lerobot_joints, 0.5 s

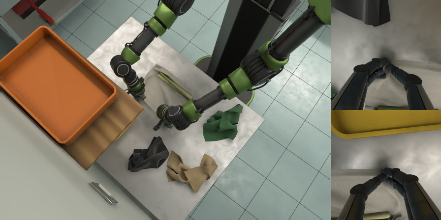R joints 6 7 64 39 -78 73, 472 -198 842, 0 -3 -100, 0 -100 3, 0, tips 0 -6 145, 12 3 146, -12 4 147. L joints -22 14 53 43 -58 92, 480 -8 837, 0 2 -100, 0 -100 -2, 0, tips 0 6 145, 12 -3 147, -12 -5 147. Torso joints 842. Base. Camera 729 210 2141, -21 -19 -96, -66 75 0
{"right_j1.pos": 6.0, "right_j2.pos": 6.6, "right_j3.pos": 64.1, "right_j4.pos": 39.0, "right_j5.pos": -78.4, "right_j6.pos": 73.1, "right_grip.pos": 0, "right_thumb_x.pos": 0.0, "right_thumb_y.pos": -5.8, "right_thumb_z.pos": 145.1, "right_index_x.pos": 11.5, "right_index_y.pos": 3.0, "right_index_z.pos": 146.2, "right_middle_x.pos": -11.5, "right_middle_y.pos": 4.0, "right_middle_z.pos": 146.6, "left_j1.pos": -22.4, "left_j2.pos": 14.2, "left_j3.pos": 53.0, "left_j4.pos": 42.6, "left_j5.pos": -58.3, "left_j6.pos": 92.3, "left_grip.pos": 0, "left_thumb_x.pos": 0.0, "left_thumb_y.pos": 6.3, "left_thumb_z.pos": 145.2, "left_index_x.pos": 11.5, "left_index_y.pos": -3.2, "left_index_z.pos": 146.8, "left_middle_x.pos": -11.5, "left_middle_y.pos": -5.2, "left_middle_z.pos": 146.9, "t1.pos": 842.3, "forward.pos": 0.0, "left.pos": 0.0, "turn_left.pos": 0.0}

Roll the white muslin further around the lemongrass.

{"right_j1.pos": 6.0, "right_j2.pos": 6.3, "right_j3.pos": 65.1, "right_j4.pos": 38.9, "right_j5.pos": -78.9, "right_j6.pos": 73.5, "right_grip.pos": 0, "right_thumb_x.pos": 0.0, "right_thumb_y.pos": 19.3, "right_thumb_z.pos": 129.7, "right_index_x.pos": 11.5, "right_index_y.pos": -15.6, "right_index_z.pos": 135.9, "right_middle_x.pos": -11.5, "right_middle_y.pos": -15.8, "right_middle_z.pos": 136.0, "left_j1.pos": -22.4, "left_j2.pos": 13.8, "left_j3.pos": 53.9, "left_j4.pos": 42.3, "left_j5.pos": -58.7, "left_j6.pos": 92.8, "left_grip.pos": 0, "left_thumb_x.pos": 0.0, "left_thumb_y.pos": -19.1, "left_thumb_z.pos": 129.6, "left_index_x.pos": 11.5, "left_index_y.pos": 16.8, "left_index_z.pos": 136.0, "left_middle_x.pos": -11.5, "left_middle_y.pos": 16.7, "left_middle_z.pos": 135.9, "t1.pos": 842.2, "forward.pos": 0.1, "left.pos": 0.0, "turn_left.pos": 0.0}
